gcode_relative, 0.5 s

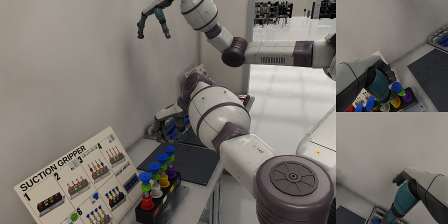R 836 -54 583, 0 0 -100, 100 0 0, 119, tips 21 -14 152, 30 130 154, 6 130 155. L 624 267 230, 3 0 -100, -100 0 -3, 24, tips 21 -34 153, 34 -78 155, 9 -78 155. Base. Camera 262 1032 670, 40 -84 -36, -91 -42 -4

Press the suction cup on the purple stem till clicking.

T2 G91 G1 X-0.1 Y0.0 Z0.1 A0.0 B0.0 C0.0 S9.5
T2 M100 (thumb) 0.2 -5.9 0.1
T2 M100 (index) 0.0 4.5 0.1
T2 M100 (middle) 0.0 5.7 0.1
